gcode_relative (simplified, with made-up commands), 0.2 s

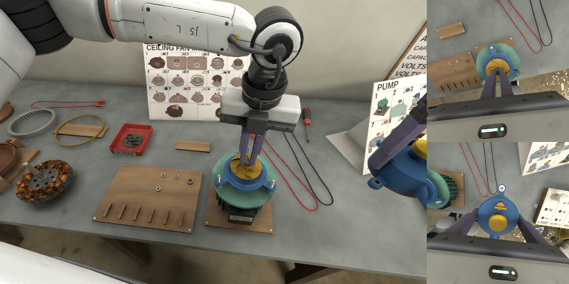R 451 -286 261, 0 0 -100, 15 -99 0, 108. L 428 13 206, 0 0 -100, 4 -100 0, 12. Base. Head 15 48. Camera 147 20 560, 65 18 -74, 26 -97 0

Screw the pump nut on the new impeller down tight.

T1 G91 G1 X0.0 Y0.0 Z0.0 A0.0 B0.0 C0.0 S97.6
T2 G91 G1 X0.0 Y0.0 Z0.0 A0.1 B0.0 C-25.2 S0.0
